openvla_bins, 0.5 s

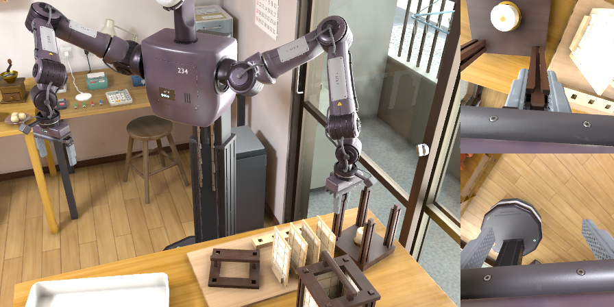R -547 11 1498, 1 85 53, -90 -22 37, 110. L 340 167 1459, 1 85 53, -82 31 -48, 21. Base. Camera 1879, -1 -85 -53

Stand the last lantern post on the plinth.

128 128 128 128 128 128 255 127 136 133 129 128 128 28 128 128 128
